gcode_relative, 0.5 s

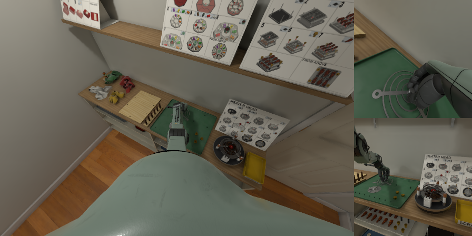R 783 -113 888, 1 0 -100, 87 -49 1, 11, tips 19 41 148, 32 69 149, 8 72 149, -13 51 68. Base. Camera 101 -7 1807, 56 -5 -83, -10 -100 0

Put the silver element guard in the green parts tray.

G91 G1 X-0.3 Y0.0 Z12.8 A0.0 B0.0 C0.0 S23.2
M100 (thumb) -2.0 -23.8 5.2
M100 (index) 1.6 15.9 2.7
M100 (middle) 0.3 15.9 3.8
M100 (ring) 0.0 -1.0 2.5
